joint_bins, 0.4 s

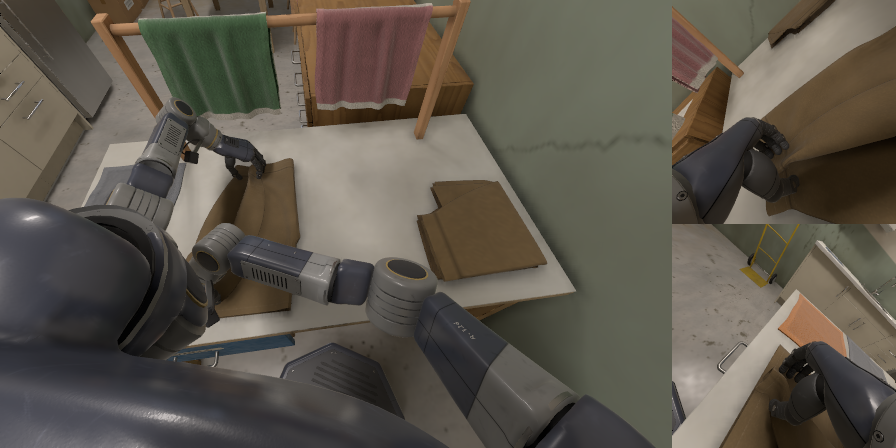R joints -54 58 -62 46 70 -54 -36, 138 372 830, 0 0 -100, -53 85 0, 41, tips 15 19 125, 21 75 125, 4 75 126, -12 75 122, -28 77 109. L joints 58 62 -55 33 83 -84 -94, 513 483 829, 0 0 -100, -53 85 0, 41, tips 15 -19 124, 21 -75 125, 4 -74 125, -13 -74 122, -28 -76 109. Torso joints 592. Base. Head 22 58. Camera 97 29 1438, 49 20 -85, 37 -93 0

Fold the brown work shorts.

127 129 128 127 128 128 128 109 128 128 128 128 128 128 128 128 128 128 128 128 128 128 128 128 128 128 127 128 128 127 107 128 128 128 128 128 128 128 128 128 128 128 128 128 128 128 128 128 128 128 128 128
